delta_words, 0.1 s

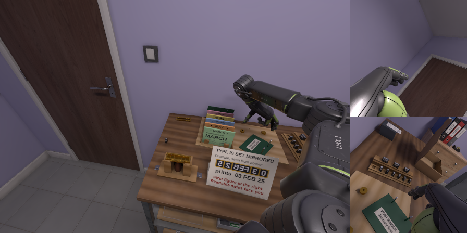R 399 426 523, 7 100 3, 89 -5 -46, 96, tips 15 -12 123, 23 106 124, 7 106 126, -10 41 67, -22 39 62. L -492 81 -24, 14 -12 98, 92 38 -8, 96, tips 15 12 123, 21 -106 124, 4 -106 125, -13 -107 122, -28 -104 102. Base. Head -33 36. Camera 574, 0 59 81, 100 0 0

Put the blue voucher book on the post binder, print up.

R left 2 up 1 away 1 ccw 2 close 4t500507501i500490501m500492500r500500499l501500498 L right 0 tipaway 0 B500500500 E501500
